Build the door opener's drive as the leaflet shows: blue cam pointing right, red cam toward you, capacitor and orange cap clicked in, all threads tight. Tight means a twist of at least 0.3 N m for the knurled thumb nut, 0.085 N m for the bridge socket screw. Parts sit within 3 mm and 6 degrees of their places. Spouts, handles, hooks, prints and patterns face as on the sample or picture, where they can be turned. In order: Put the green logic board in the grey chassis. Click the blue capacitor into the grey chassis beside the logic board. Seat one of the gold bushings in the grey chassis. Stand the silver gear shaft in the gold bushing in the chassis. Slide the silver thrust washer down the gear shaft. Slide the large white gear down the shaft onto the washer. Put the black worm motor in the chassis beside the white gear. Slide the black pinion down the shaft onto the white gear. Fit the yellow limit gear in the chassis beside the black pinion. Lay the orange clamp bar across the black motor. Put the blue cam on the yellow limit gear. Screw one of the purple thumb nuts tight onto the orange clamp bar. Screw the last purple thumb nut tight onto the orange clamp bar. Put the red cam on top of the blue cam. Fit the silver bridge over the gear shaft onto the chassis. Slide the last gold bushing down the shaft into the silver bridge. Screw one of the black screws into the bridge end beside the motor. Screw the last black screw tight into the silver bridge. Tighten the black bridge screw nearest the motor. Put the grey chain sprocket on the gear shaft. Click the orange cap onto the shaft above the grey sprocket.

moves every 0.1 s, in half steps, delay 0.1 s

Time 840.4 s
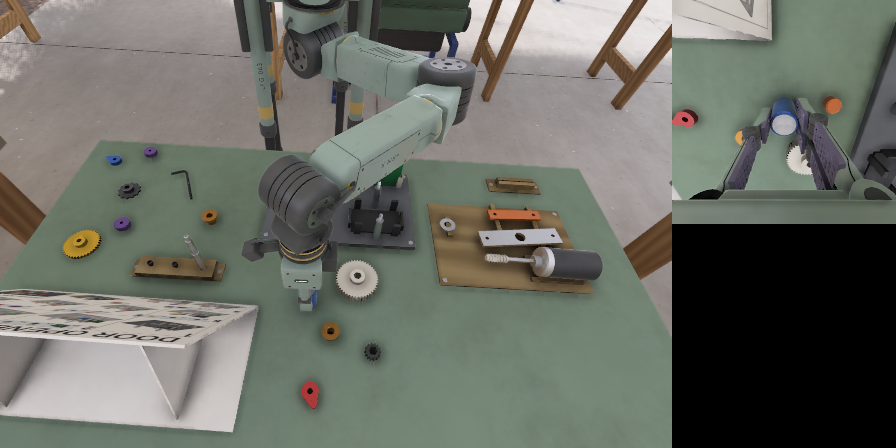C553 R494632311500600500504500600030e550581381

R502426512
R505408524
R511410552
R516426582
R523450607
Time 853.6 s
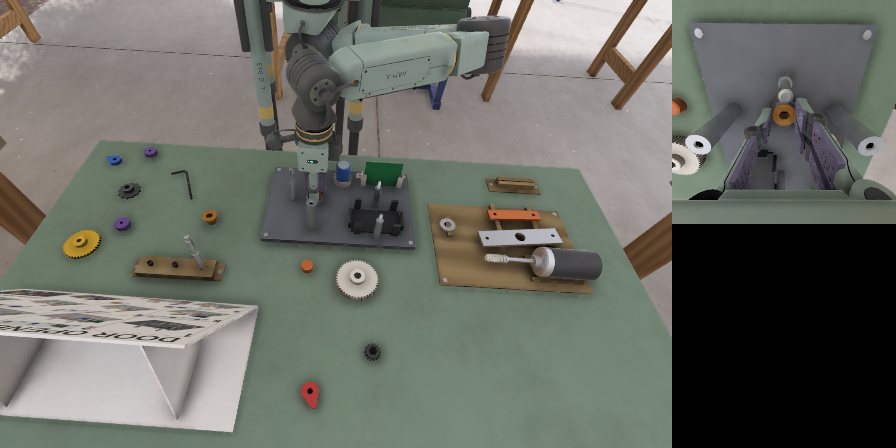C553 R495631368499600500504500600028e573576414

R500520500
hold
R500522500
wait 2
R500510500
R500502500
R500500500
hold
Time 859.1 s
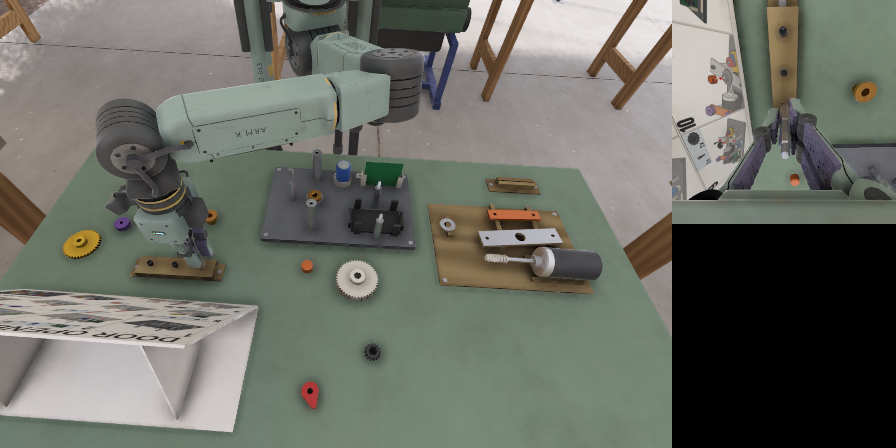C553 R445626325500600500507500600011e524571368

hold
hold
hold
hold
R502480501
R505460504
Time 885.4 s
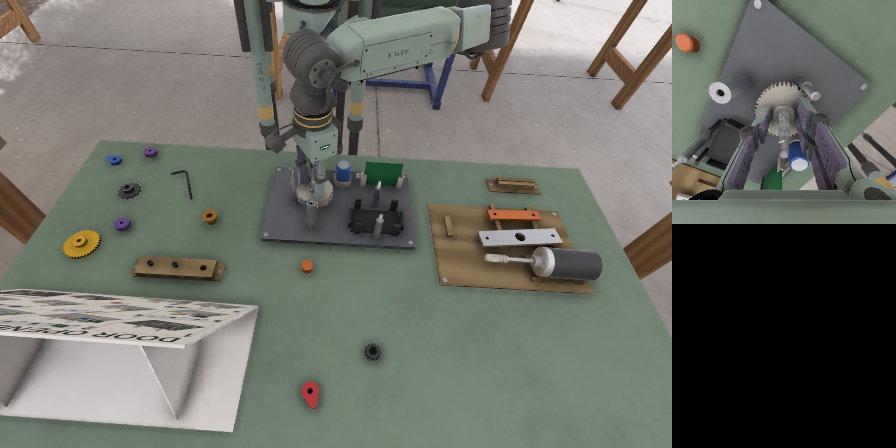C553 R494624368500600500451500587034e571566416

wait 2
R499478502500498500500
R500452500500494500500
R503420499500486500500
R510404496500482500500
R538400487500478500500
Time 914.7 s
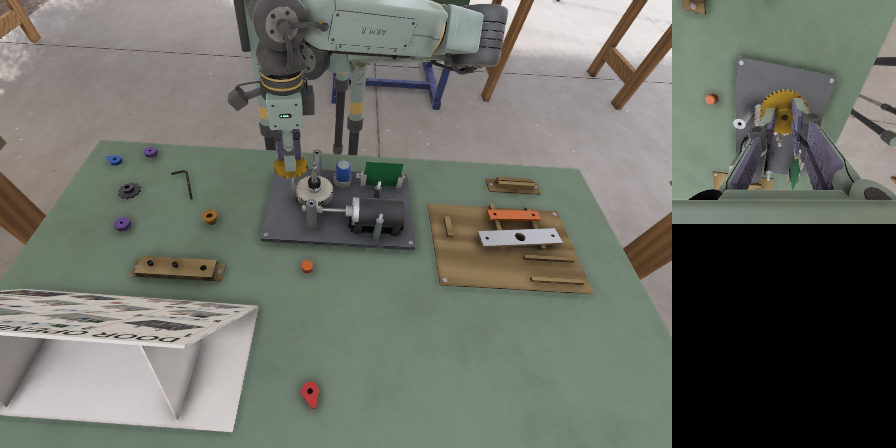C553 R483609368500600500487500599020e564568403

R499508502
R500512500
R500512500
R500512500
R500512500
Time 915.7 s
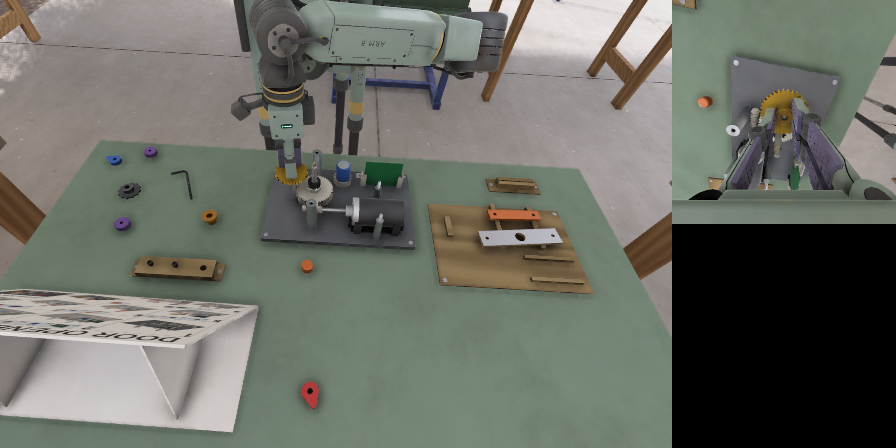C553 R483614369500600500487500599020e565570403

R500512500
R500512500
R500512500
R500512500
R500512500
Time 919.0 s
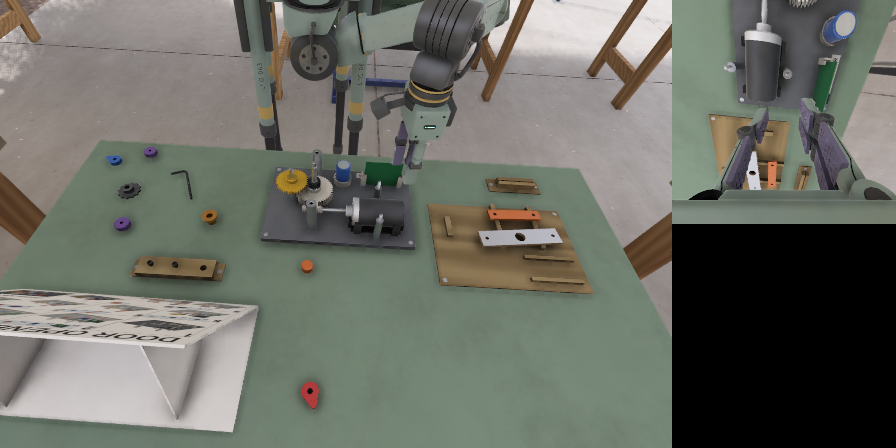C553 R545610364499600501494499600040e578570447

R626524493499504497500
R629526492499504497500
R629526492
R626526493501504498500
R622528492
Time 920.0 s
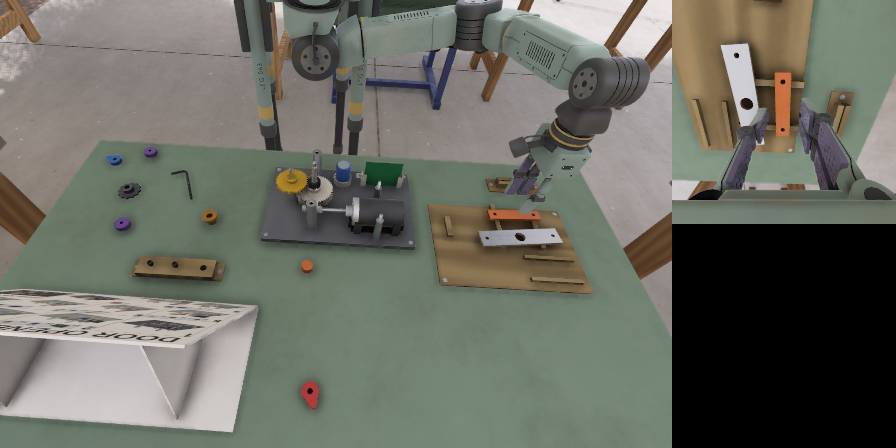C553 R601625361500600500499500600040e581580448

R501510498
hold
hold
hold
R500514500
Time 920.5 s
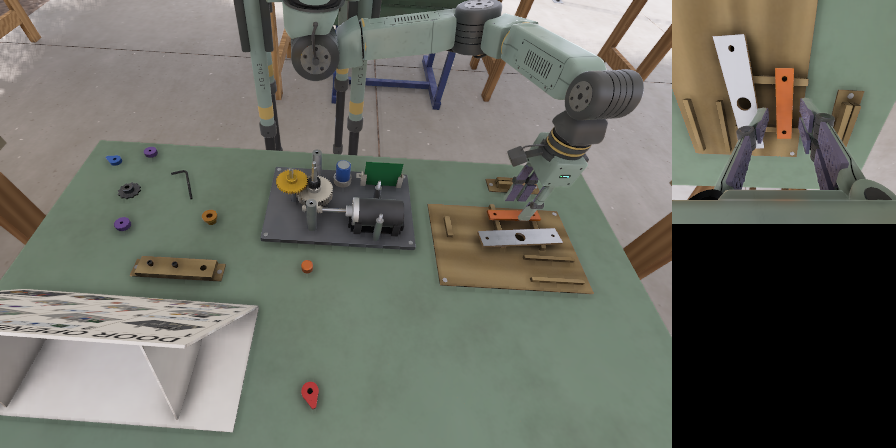C553 R601628360501600500499500600040e581581447

R500528500499500502500
R500532500
R498526499
hold
R500506500
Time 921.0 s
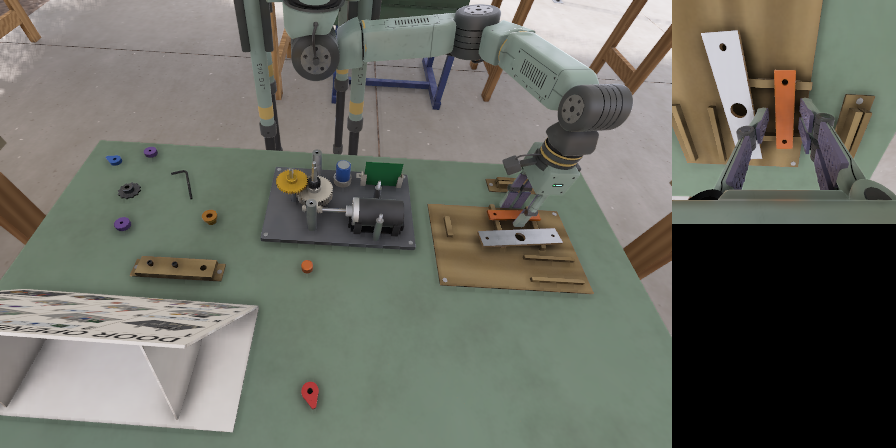C553 R601635360500600500500500600040e582585448

hold
R500500500500500500473
hold
hold
hold
hold
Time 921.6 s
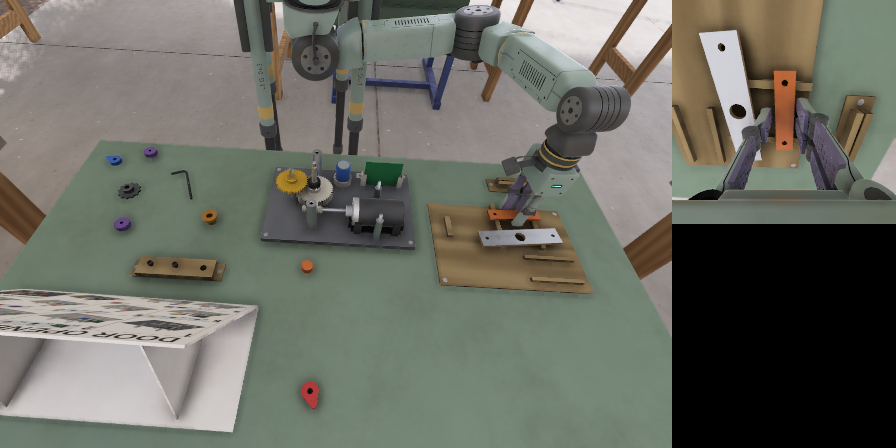C553 R601635360500600500499500600024e582585448

hold
hold
hold
hold
hold
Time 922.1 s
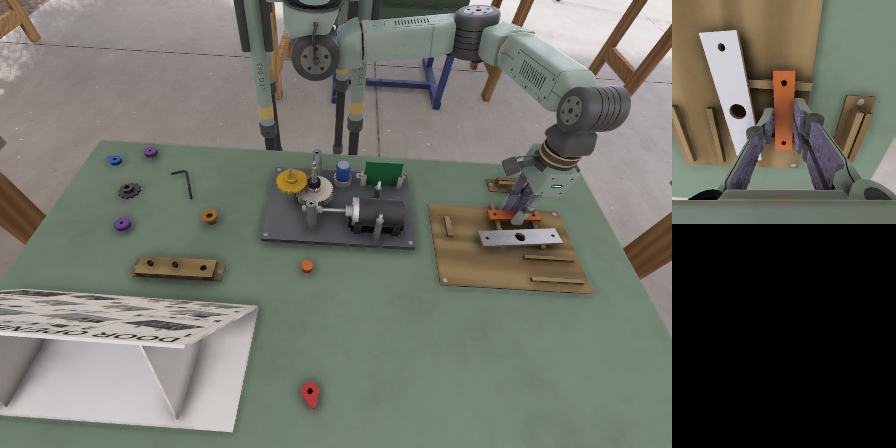C553 R601635360500600500499500600024e582585448

R494480500500492500500
R483462500500482500500
R450450495500466500500
R417450492500448500500
R392456489500438500500
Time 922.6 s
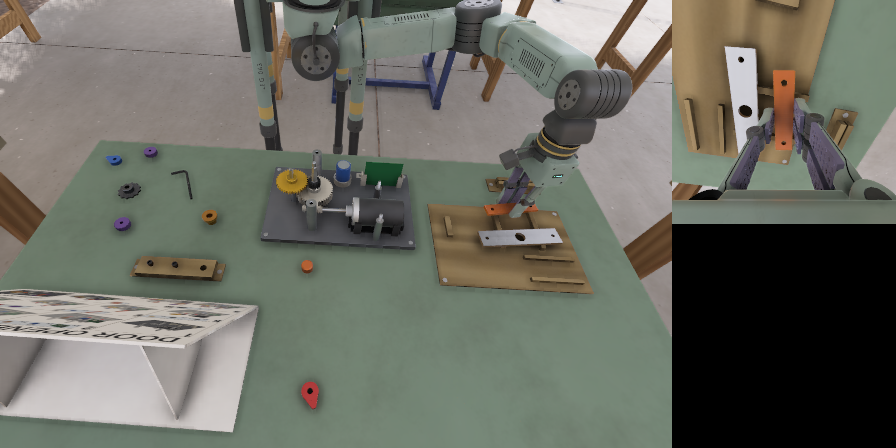C553 R592626360500600500476500597023e581579449

R382462488500432500500
R375466488500430500500
R375466488501430503500
R375466488499430502500
R377468489499432502500
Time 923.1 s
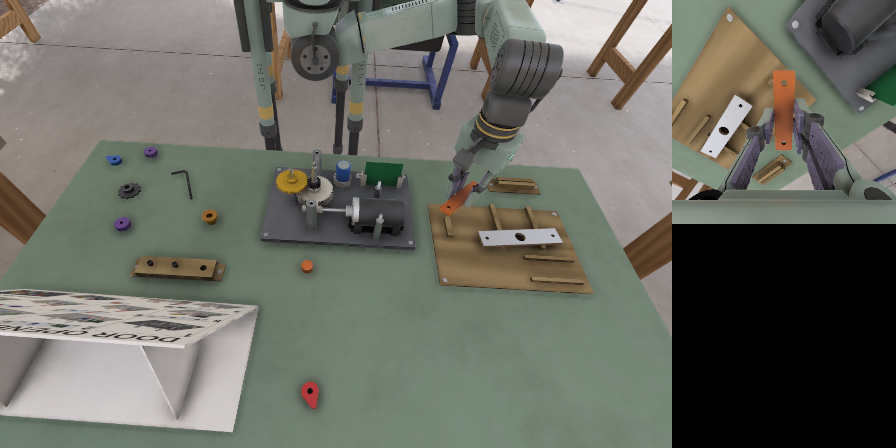C553 R560617357501600500425501566023e578568445

R375468488499432502500e480452464
R375470488499430502500e483468452
R385480490500436500500e490490446
R401494490500444500500e494502446
R434514493499460502500
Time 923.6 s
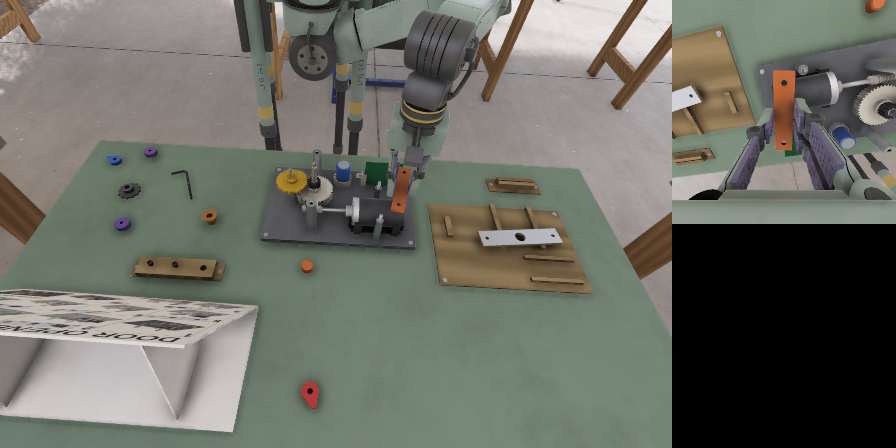C553 R531611355501600500401501515023e574561434

R469526496499478502500
R491522501501490503500
hold
R500500500500500500500
hold
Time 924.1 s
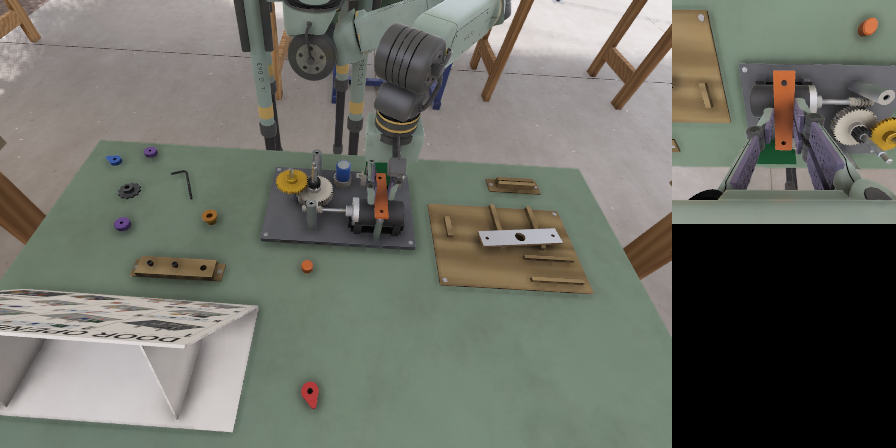C553 R526615355500600500400500504023e574561431

hold
R501500498
R501502498500502500500
R501506498
R500510500
R500512500
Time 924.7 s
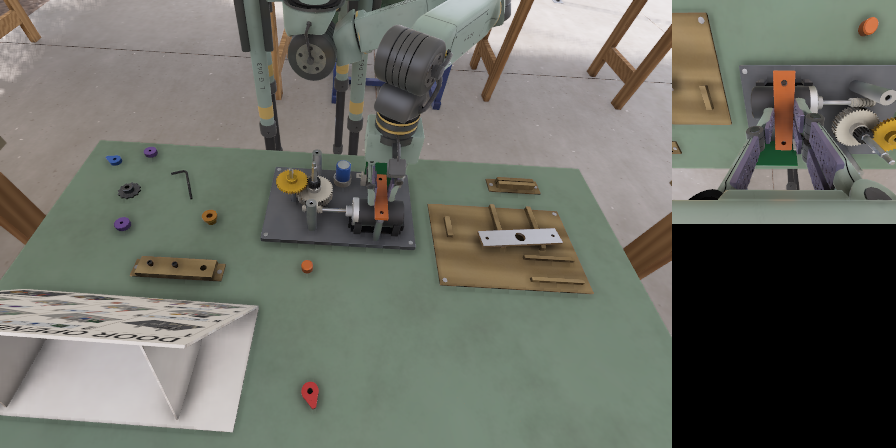C553 R527616355500600500400500505023e574562431

R500512500
R500512500
R500512500
R500510500
R500510500
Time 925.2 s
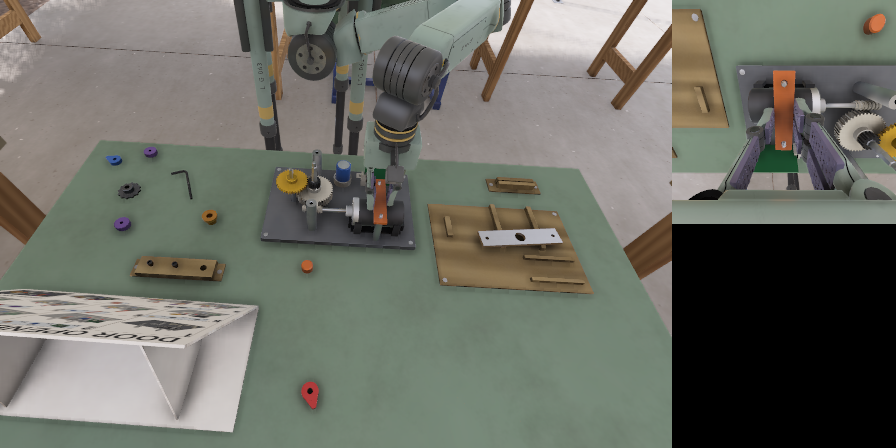C553 R526619355500600500400500505023e574563431

hold
R500502500
hold
hold
R502502501500500500510
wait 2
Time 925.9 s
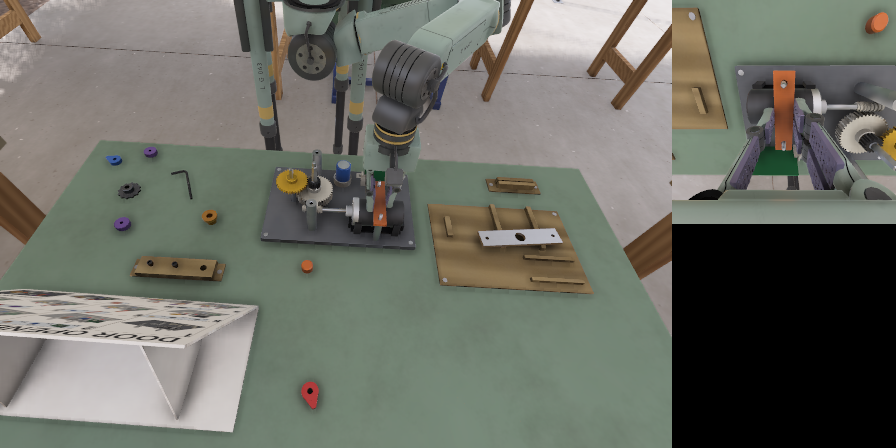C553 R526620355500600500400500505023e574564431

hold
hold
R500500500
hold
hold
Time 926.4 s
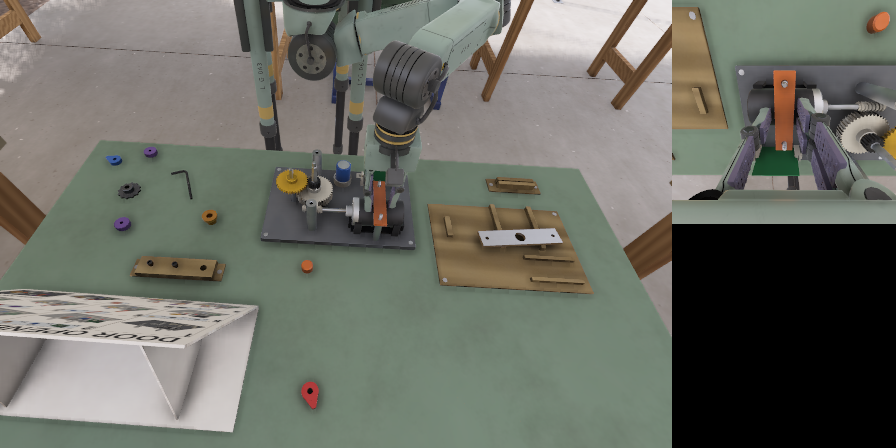C553 R527620355500600500400500505034e574564431

hold
hold
R500478500500504500500
R498452499500510500500
R496420500500520500500
R488400502500530500500
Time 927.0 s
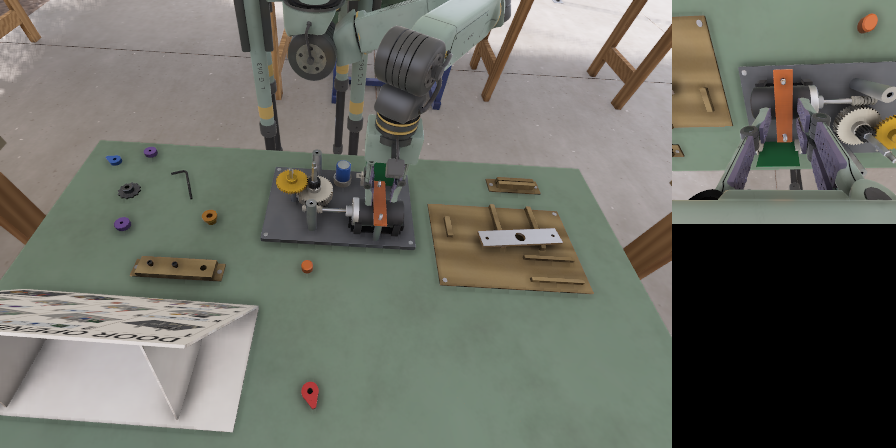C553 R526611355501600500401501512034e573561431

R459404509500534500500
R425422519500538500508
R396464527502540501500
R379498531502540501500
R376522534502538501500e483518426
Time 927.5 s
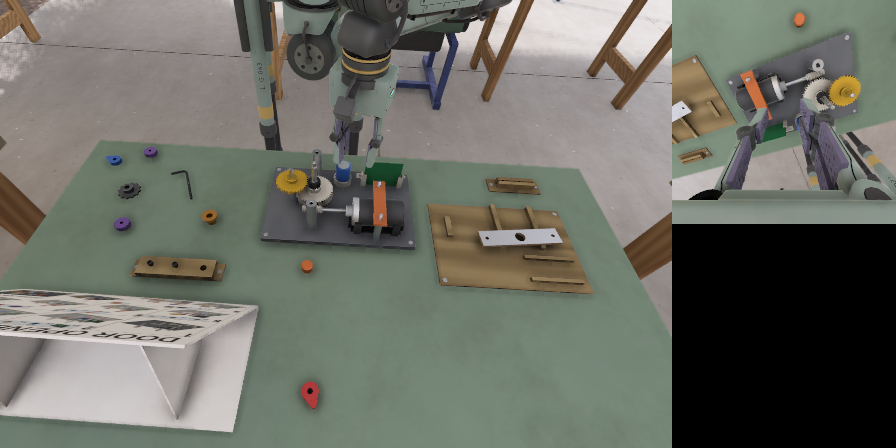C553 R507596360501600500410501544042e568554424

R373528535500540500500e480526412
R374528533501540503500e467514411
R372528534501540503500e452500411
R374528533502538501500e443520395
R374528533499540502500e429518393
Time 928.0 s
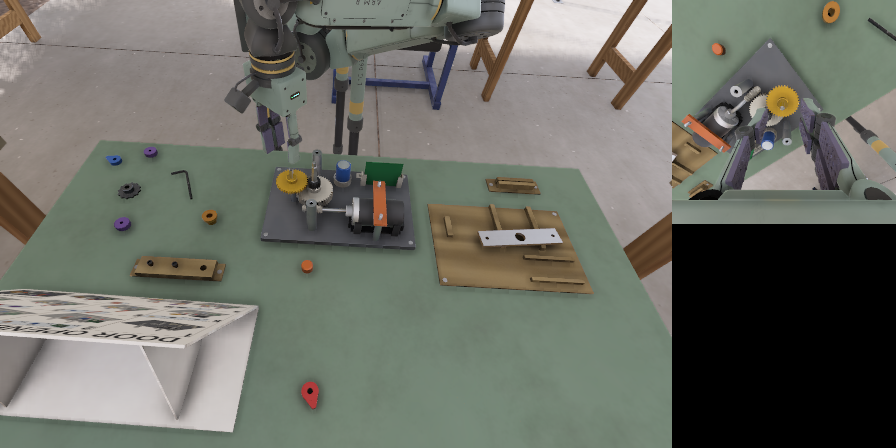C553 R474603369501600500431501572042e557558400

R374528533501540503500e419506402
R374528533499538502500e405518399
R372528534499540502500e392524400
R372528532501540503500e385516416
R372528532501540503500
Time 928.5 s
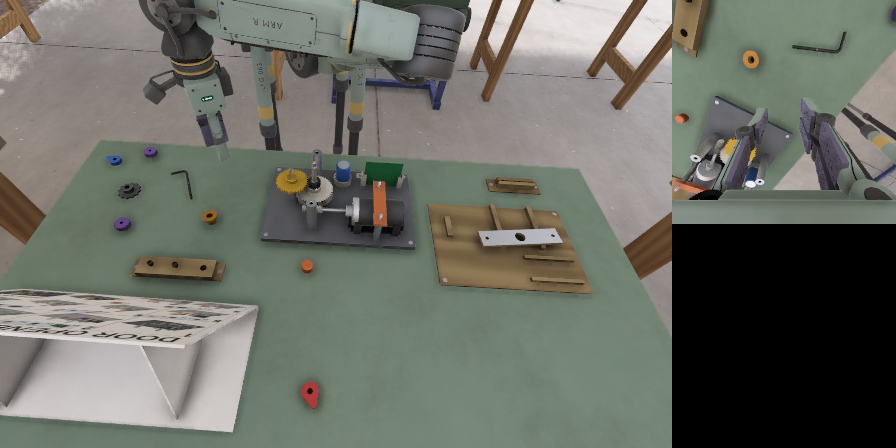C553 R445610378501600500458500591042e538561379

R377526532499538502500
R374528533499540502500
R374528533499538502500
R375528531501538503500
R375526531501538503500
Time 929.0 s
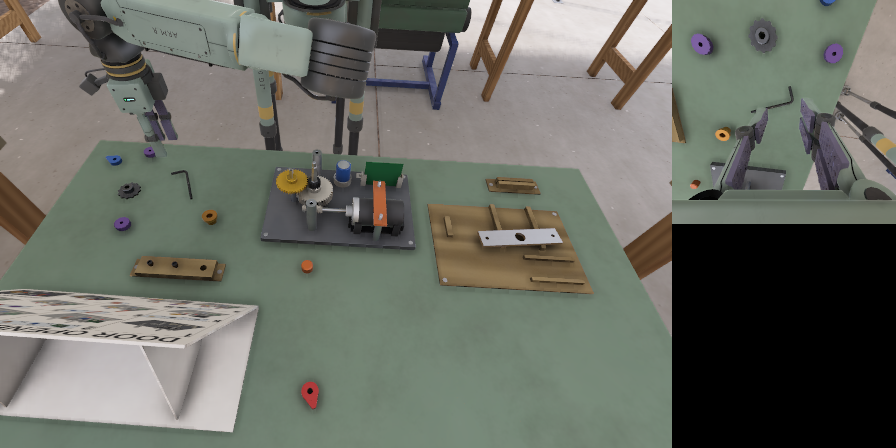C553 R410617388501600500495500600042e497561366

R371528531499540502500
R378530530499540502500
R387536527499536502500
R402542523499532502500
R439544512499522502500
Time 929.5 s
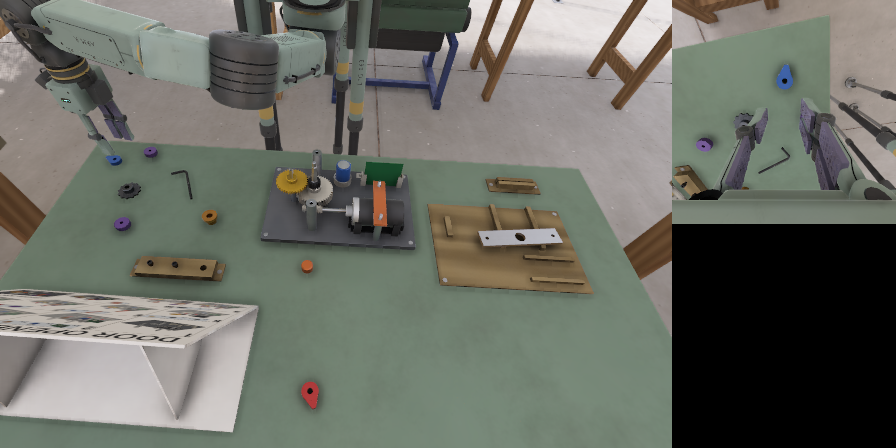C553 R380626396501600500527499596042e465568367

R471542503498514504500
R493526497
hold
hold
R501500498
hold
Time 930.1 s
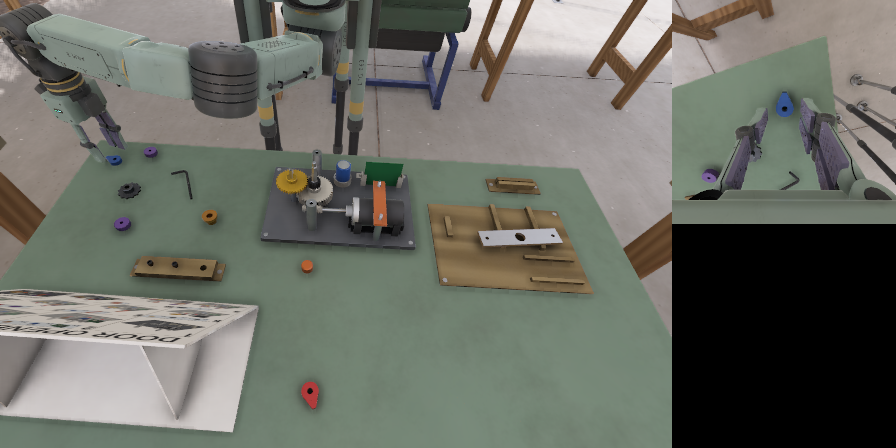C553 R377631397500600500533500594042e462571367

hold
R501500498
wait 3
R499516502501502498500
R498530504
R499534502
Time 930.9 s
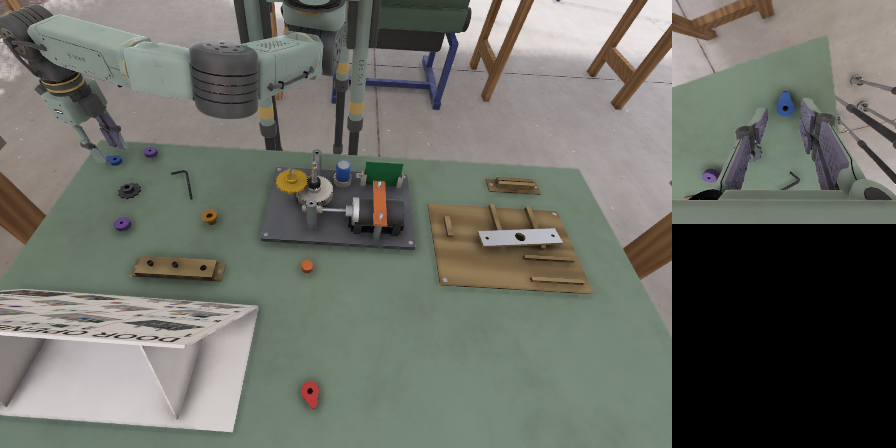C553 R377633397500600500534500594042e462572367

R502526501
R502514501
hold
hold
R500500500500500500473
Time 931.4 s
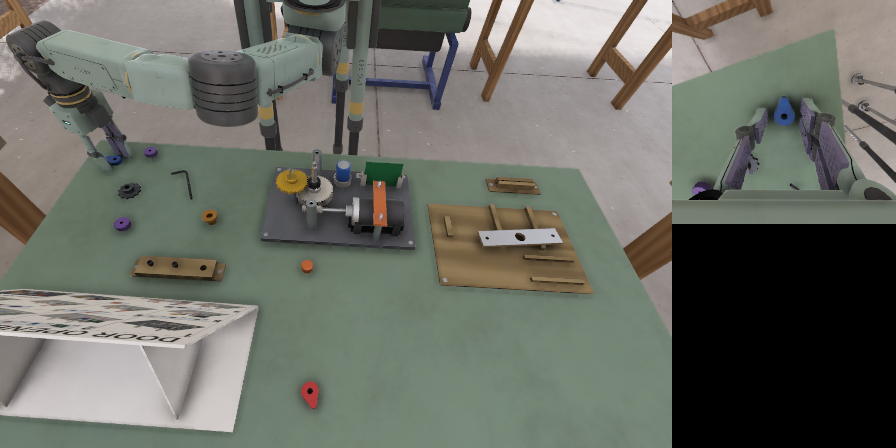C553 R377638397500600500534500594042e462574367

hold
hold
hold
hold
hold
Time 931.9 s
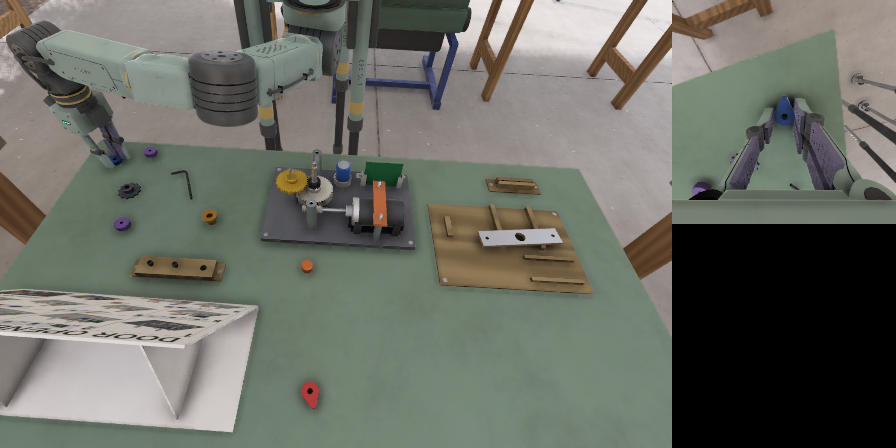C553 R377638397501600500534500594024e462574367

hold
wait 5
R499500502
hold
hold
hold
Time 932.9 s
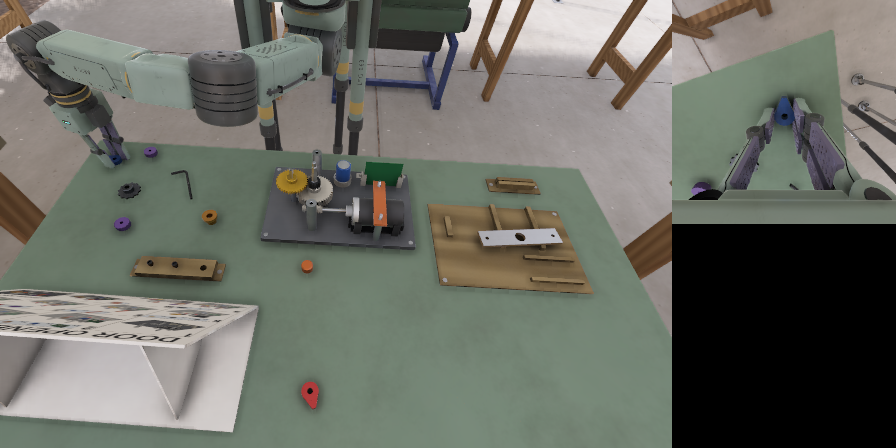C553 R377638397501600500534500594023e461574367

R505480498
R517462496500498500500
R546452488500496500500
R577454480500494500500e580484483
R602458472502492501500e607486481
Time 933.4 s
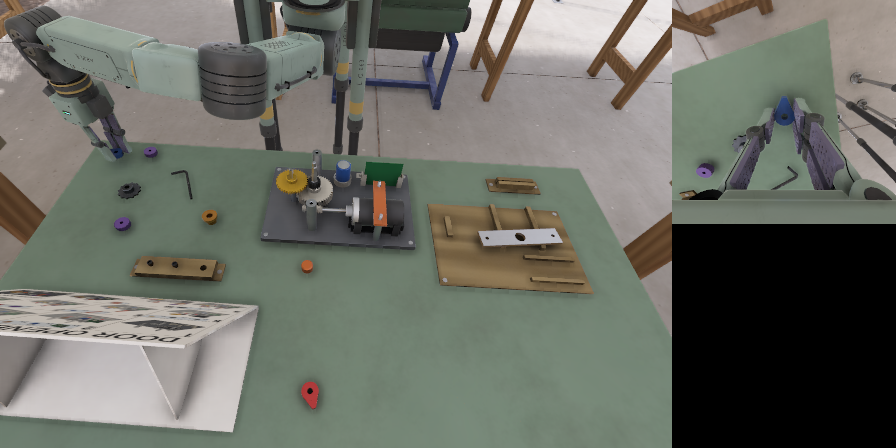C553 R385629395500600500532500595023e471570365

R615466471503492499500
R618470470501492498500
R618470470501492498500
R619470468501492498500
R621470467502492496500
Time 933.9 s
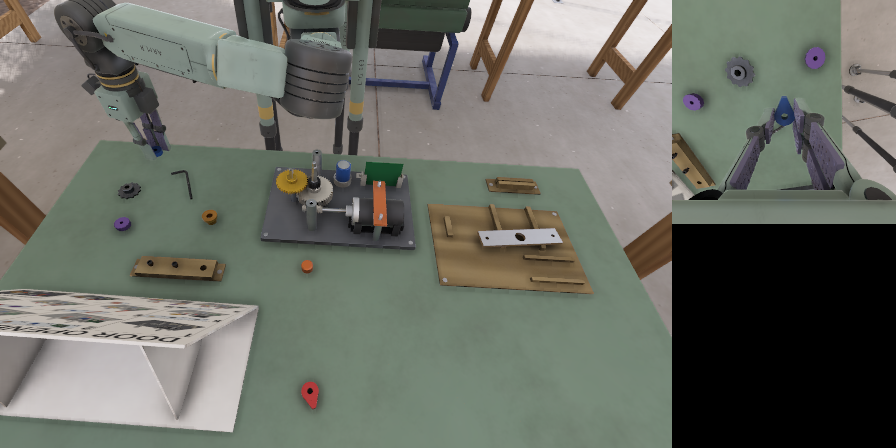C553 R415621387499600500525500597023e503567364

R618470470502492496500
R618470470501492498500
R618470470501492498500
R619472468501492498500e612522548
R619470468501492498500e609512562
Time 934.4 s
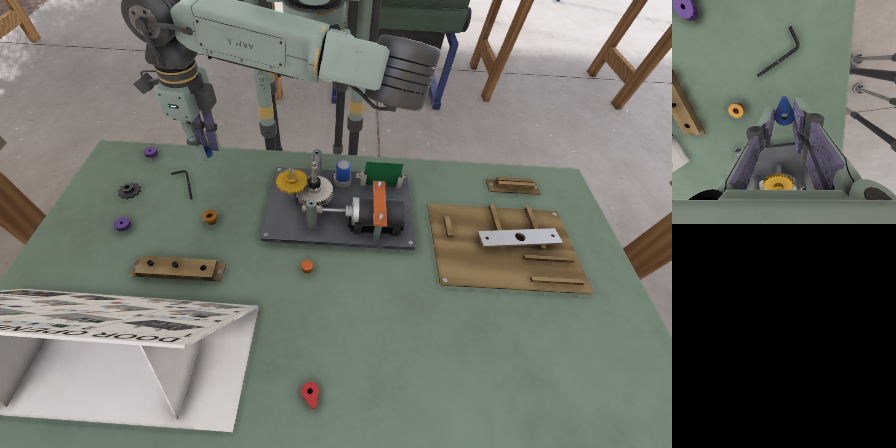C553 R445613379499600500518500598023e534569374

R621470467501492498500e609492581
R620470471501492498500e596490587
R618474470501492498500e589486595
R608486473501492498500e573494586
R592498475501494498500e557492577
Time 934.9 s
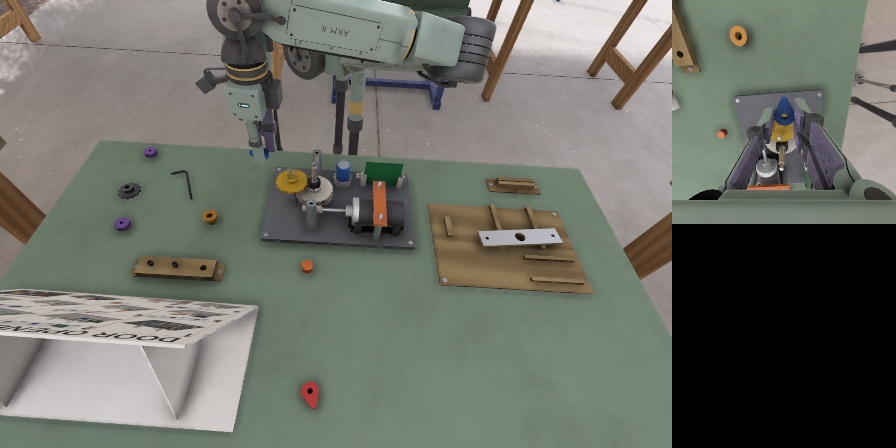C553 R475607371500600501511499599023e559568396

R558516485e535488557
R527526492501498498500e516492530
R507522499e506498511
hold
hold
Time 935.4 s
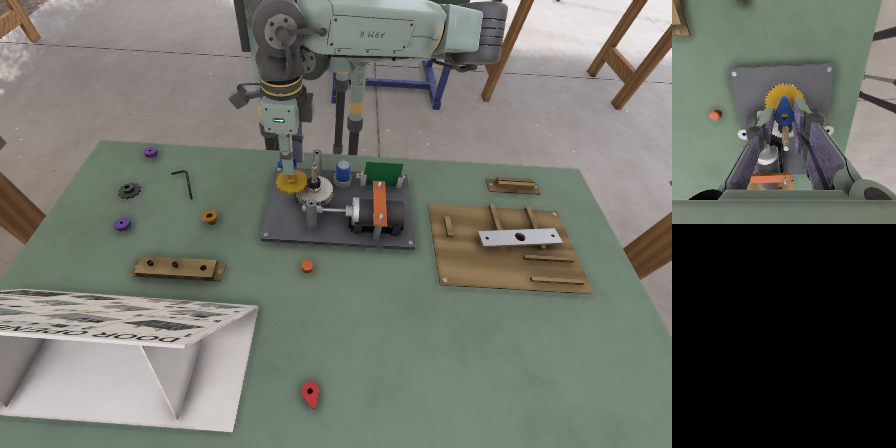C553 R483611368501600501509499600023e564567403

hold
R500500500499498502500
R501502498499494502500
R503504499499492502500
R502506501
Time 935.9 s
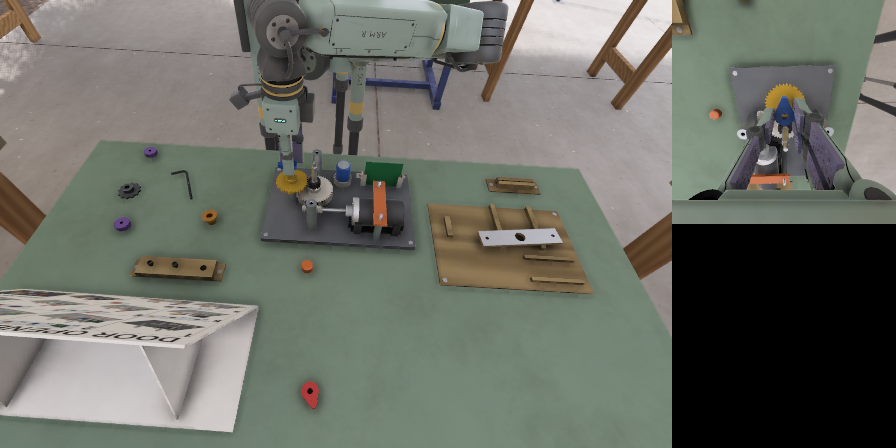C553 R483611368500600501506499600023e565567404

R500510500
R500512500
R500512500
R500510500
R500512500
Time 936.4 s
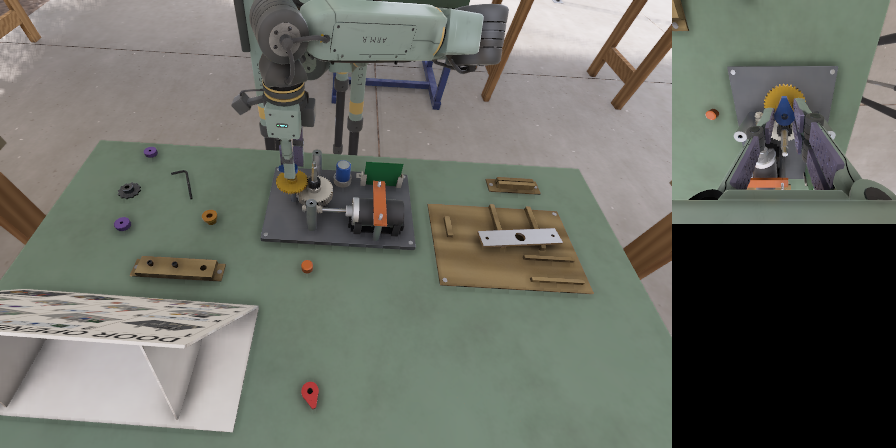C553 R483614368499600501505500600023e565568404

R500512500
R500512500
R500510500
R500510500
R500512500
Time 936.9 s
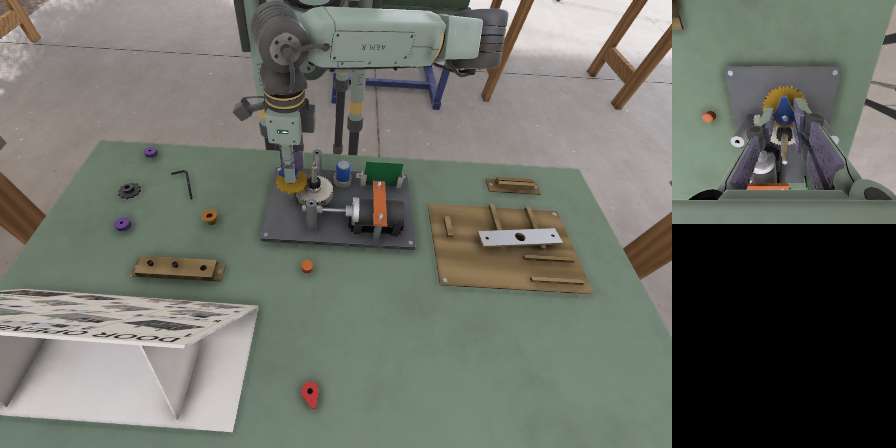C553 R483617368499600501505499600023e566569404

hold
R501504498
hold
hold
R500500500500500500512
hold
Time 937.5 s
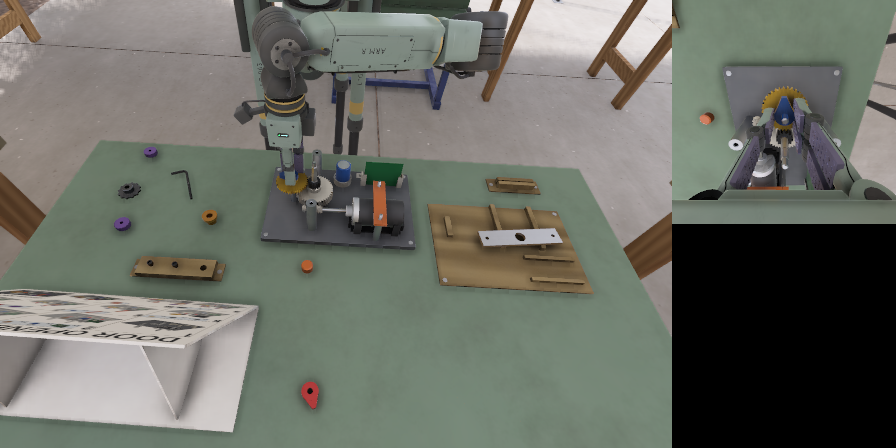C553 R483618368499600501505499600024e566570404

hold
hold
hold
hold
R498478499500498500500
R493452497500496500500
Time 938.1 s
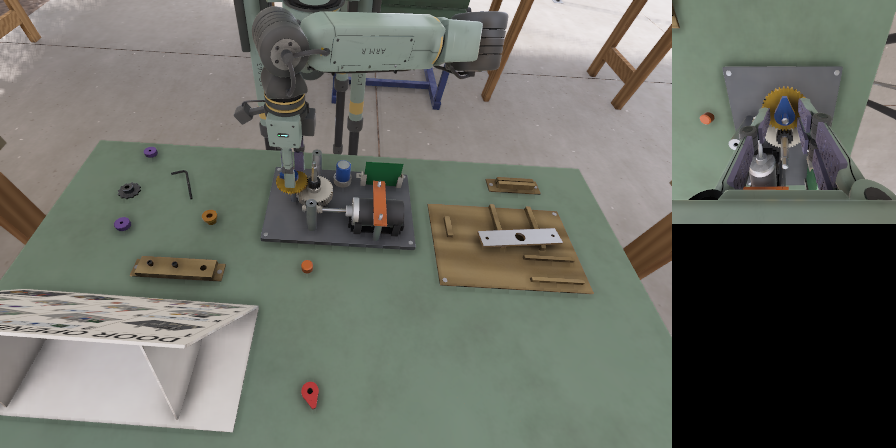C553 R483618368499600501505499600036e566570404

R464434492500492500500
R434438486500490500509
R401466477498488499500
R384504472498488499500e410484407
R374526470500486500500e401504399
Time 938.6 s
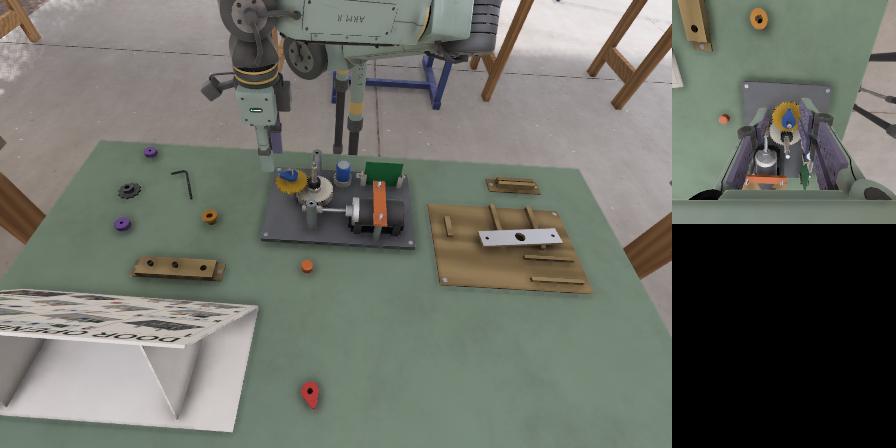C553 R468605365500600500497500600044e550559391

R369534471500486500500e393522398
R371536471498486499500e390524410
R373536472497486501500e388518426
R376536471499486502500
R374536470499486502500
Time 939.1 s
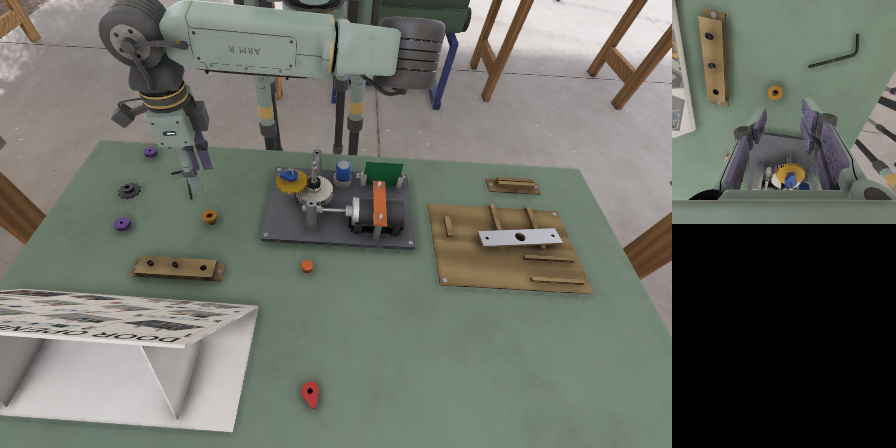C553 R436613358501600500485500599045e521562370

R372538469497486501500
R376540471497486501500
R388544474497488501500
R403550478499490502500
R439550486499492502500
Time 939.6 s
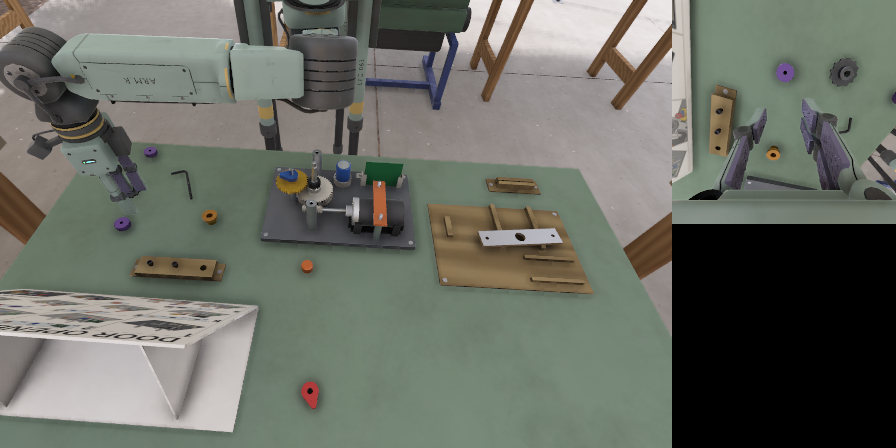C553 R404623352501600500473500596045e491566363

R473546491
R493528495497498501500
hold
R500502500
hold
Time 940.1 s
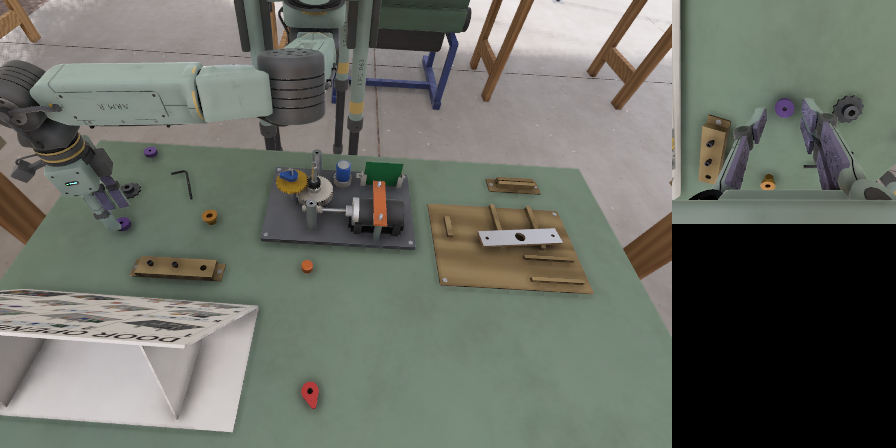C553 R399630350501600500470500595045e488569363

hold
hold
R499518502
R499532502501500503500
R499536502
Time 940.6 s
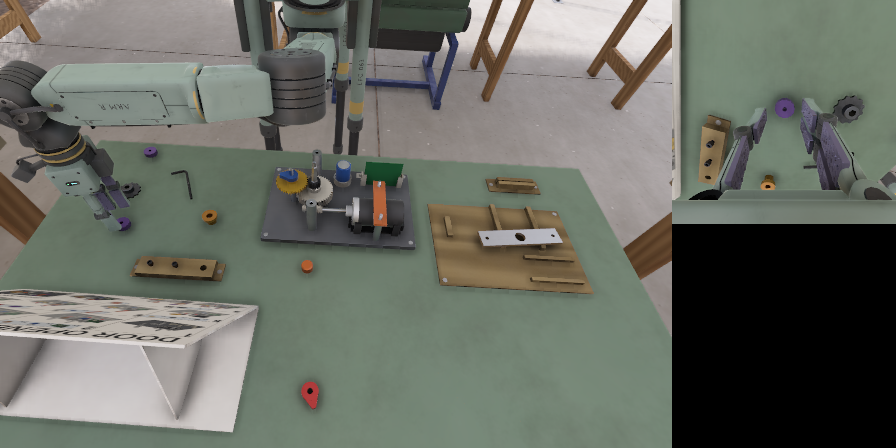C553 R399633350500600500470500595045e488571362

R502528501
R500516500
R500506500
R500500500
R500500500500500500472
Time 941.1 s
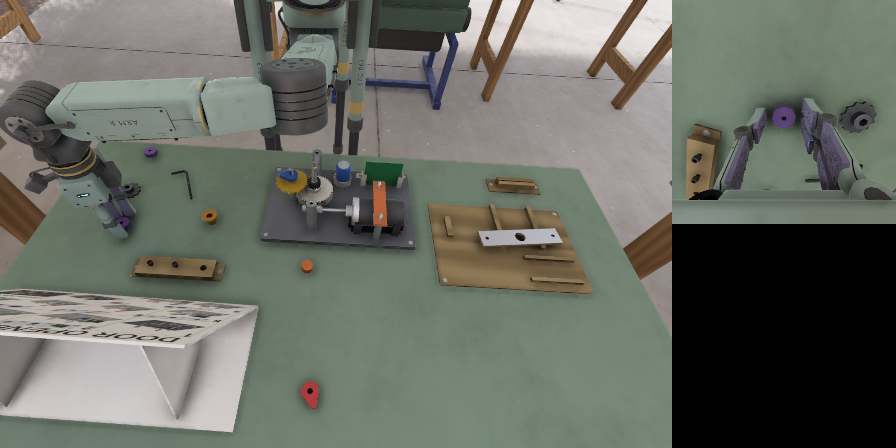C553 R399637351499600500470500595045e489573362

hold
hold
hold
hold
hold
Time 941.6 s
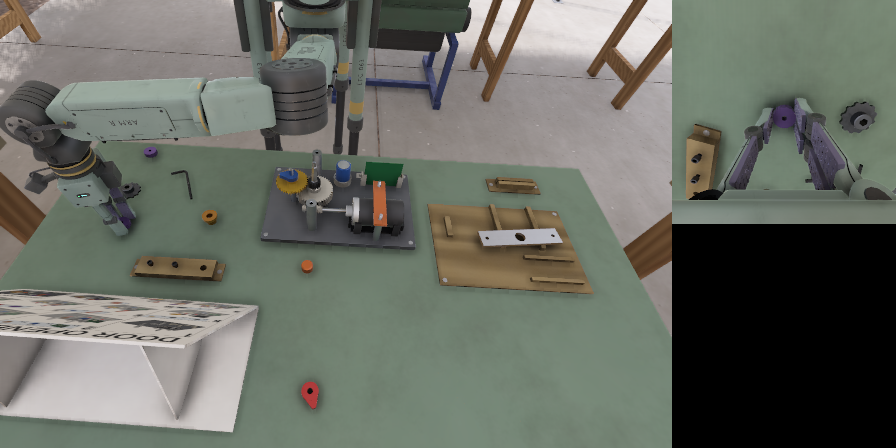C553 R399637350499600500470500595026e489573362

hold
hold
hold
hold
R506480500500492500500
R520462499500480500500
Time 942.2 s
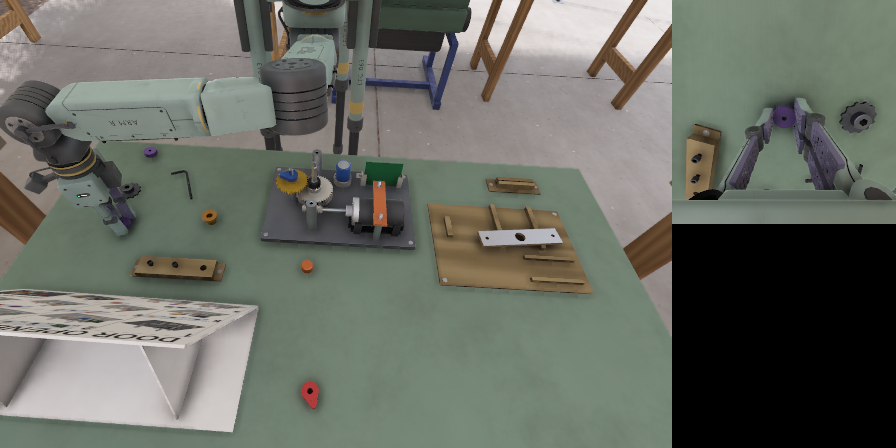C553 R399637350499600500470500595026e489573362

R550452499500462500500
R581456496500446500500e578470515
R603462497500436500500e598490514
R613468499501432498500e605496519
R616474497501430498500e605490528
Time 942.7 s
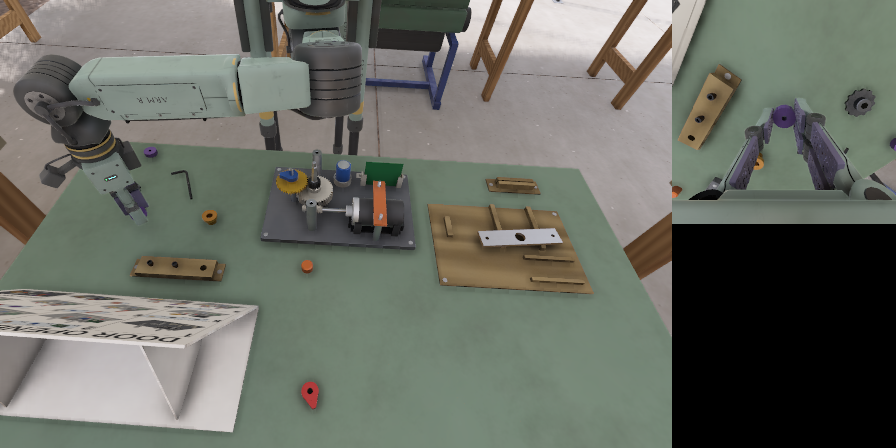C553 R417626350499600499433500574026e509567365

R616476497501430498500e602502531
R616476497503430499500e600504536
R616476497503430499500e597492548
R618474496501430498500e594478560
R616474497501432498500
